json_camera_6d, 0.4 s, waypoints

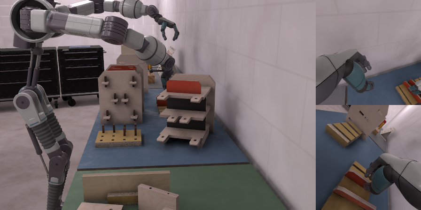R 67 -78 2071, 21 94 27, -6 -26 96, 18, tips 21 39 153, 33 77 155, 9 77 154. L 86 -486 2334, 4 97 -22, -100 3 -5, 42, tips 21 -27 153, 34 -89 154, 9 -89 154. Base. Camera 565, -1 -96 -26
{"right": {"position": [0.067, -0.078, 2.071], "rotation": [-0.975, 0.220, -0.001, -0.060, -0.264, 0.963], "gripper": 0.018, "thumb": [0.021, 0.039, 0.153], "index": [0.033, 0.077, 0.155], "middle": [0.009, 0.077, 0.154]}, "left": {"position": [0.086, -0.486, 2.334], "rotation": [0.038, -0.221, -0.975, -0.999, 0.029, -0.045], "gripper": 0.042, "thumb": [0.021, -0.027, 0.153], "index": [0.034, -0.089, 0.154], "middle": [0.009, -0.089, 0.154]}, "base": [0.000, 0.000, 0.000]}

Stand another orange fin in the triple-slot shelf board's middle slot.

{"right": {"position": [0.067, -0.062, 2.078], "rotation": [-0.975, 0.222, 0.000, -0.061, -0.264, 0.962], "gripper": 0.019, "thumb": [0.021, 0.039, 0.153], "index": [0.033, 0.077, 0.155], "middle": [0.009, 0.077, 0.154]}, "left": {"position": [0.086, -0.487, 2.335], "rotation": [0.038, -0.221, -0.974, -0.999, 0.030, -0.045], "gripper": 0.041, "thumb": [0.021, -0.027, 0.153], "index": [0.034, -0.089, 0.154], "middle": [0.010, -0.089, 0.155]}, "base": [0.000, 0.000, 0.000]}
